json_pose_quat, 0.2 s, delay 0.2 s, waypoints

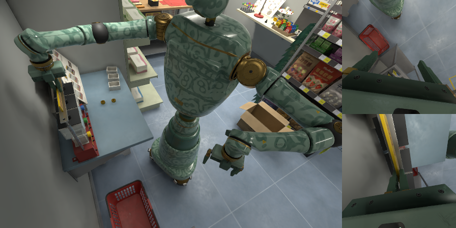R 580 -344 1138, 0 0 -100, -94 34 0, 6. L 295 357 1025, 0 -1 -100, -34 94 -1, 110. Base. Camera 679 347 1680, -52 -37 -77, -68 73 10
{"right": {"position": [0.580, -0.344, 1.138], "rotation": [0.001, -0.575, 0.818, -0.001], "gripper": 0.006}, "left": {"position": [0.295, 0.357, 1.025], "rotation": [0.001, 0.174, -0.985, 0.003], "gripper": 0.110}, "base": [0.000, 0.000, 0.000]}

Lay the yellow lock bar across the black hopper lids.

{"right": {"position": [0.576, -0.342, 1.123], "gripper": 0.000}, "left": {"rotation": [-0.002, 0.168, -0.986, 0.005]}, "base": [0.000, 0.001, 0.000]}
